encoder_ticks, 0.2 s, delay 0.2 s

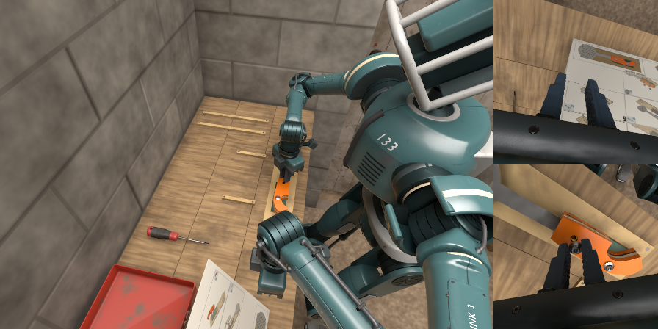R joints 45 46 -71 135 -122 99 -134, 279 -148 86, -1 1 -100, -56 83 1, 16. L joints 118 68 -114 128 99 -85 49, 350 270 240, 1 0 -100, 15 99 0, 26. Torso joints 438. Base. Camera 399 502 878, 1 -66 -75, -100 -3 1
2560,2577,1236,3581,662,3172,529,16,3395,2826,746,3507,3170,1078,2602,26,438,0,0,2048

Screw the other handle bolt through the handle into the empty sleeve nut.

2553,2581,1231,3577,652,3162,525,9,3395,2826,746,3507,3170,1078,2602,26,438,0,0,2048
